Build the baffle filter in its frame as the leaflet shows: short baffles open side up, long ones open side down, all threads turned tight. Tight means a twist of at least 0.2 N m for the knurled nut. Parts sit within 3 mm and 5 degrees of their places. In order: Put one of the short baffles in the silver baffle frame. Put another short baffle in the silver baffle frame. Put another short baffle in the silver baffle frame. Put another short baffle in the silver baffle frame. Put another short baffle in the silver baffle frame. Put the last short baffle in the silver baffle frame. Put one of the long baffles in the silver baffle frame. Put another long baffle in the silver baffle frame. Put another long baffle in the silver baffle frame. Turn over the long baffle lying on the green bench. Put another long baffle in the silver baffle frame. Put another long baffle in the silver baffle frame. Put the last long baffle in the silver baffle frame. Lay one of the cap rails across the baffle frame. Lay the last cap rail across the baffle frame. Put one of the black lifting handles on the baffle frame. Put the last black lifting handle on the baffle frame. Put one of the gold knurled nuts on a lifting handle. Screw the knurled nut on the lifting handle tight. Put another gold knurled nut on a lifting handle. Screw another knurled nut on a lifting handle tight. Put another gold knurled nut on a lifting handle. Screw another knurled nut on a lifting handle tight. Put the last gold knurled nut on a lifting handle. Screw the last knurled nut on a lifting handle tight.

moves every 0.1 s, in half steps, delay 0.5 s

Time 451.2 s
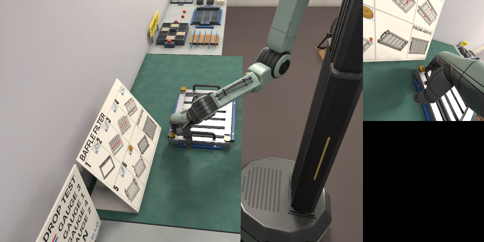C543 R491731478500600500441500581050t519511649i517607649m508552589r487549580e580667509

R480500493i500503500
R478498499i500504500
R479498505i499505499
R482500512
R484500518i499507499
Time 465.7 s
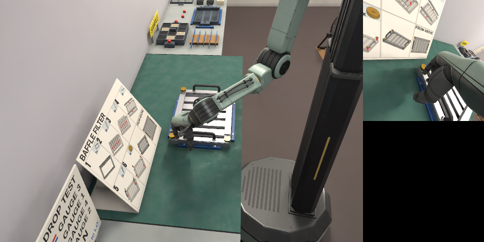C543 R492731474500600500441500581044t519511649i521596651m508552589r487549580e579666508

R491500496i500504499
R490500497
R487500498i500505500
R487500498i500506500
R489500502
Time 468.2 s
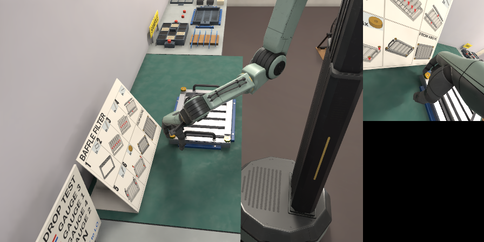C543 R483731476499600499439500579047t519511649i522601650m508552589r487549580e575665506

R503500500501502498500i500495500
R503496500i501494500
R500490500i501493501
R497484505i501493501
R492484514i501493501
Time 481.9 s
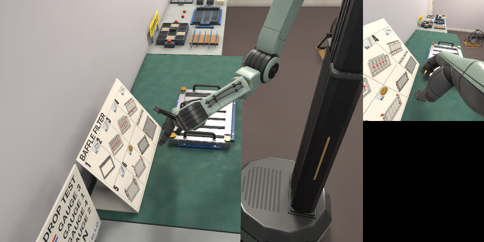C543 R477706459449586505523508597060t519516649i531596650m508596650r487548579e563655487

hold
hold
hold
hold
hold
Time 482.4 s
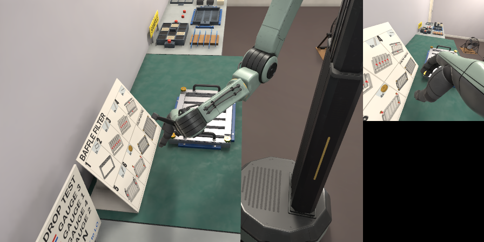C543 R477705457451587510523502597060t519516649i531596650m508596650r487548579e560653483

hold
hold
hold
hold
hold
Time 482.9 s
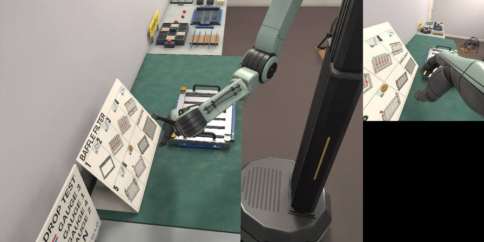C543 R477705457451587510523502597060t519516649i531596650m508596650r487548579e561653483

done
